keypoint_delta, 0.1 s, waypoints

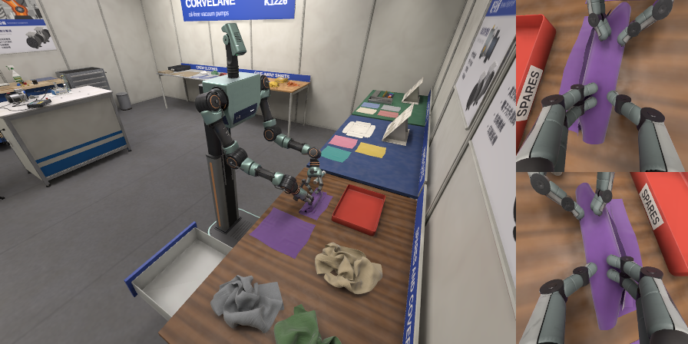R 274 874 1028, 56 77 31, 70 -24 -67, 13, tips 0 -16 146, 12 15 147, -12 14 147. L 332 874 1119, -4 80 -59, -89 24 39, 13, tips 0 16 145, 12 -14 146, -12 -15 147. Base. Camera 1716, -1 55 84, 100 2 0

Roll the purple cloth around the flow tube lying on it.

R506501497496503500503500495t500500500i500500500m500500499 L505501496504501501496503504t500500501i500500501m500500499 B500501500
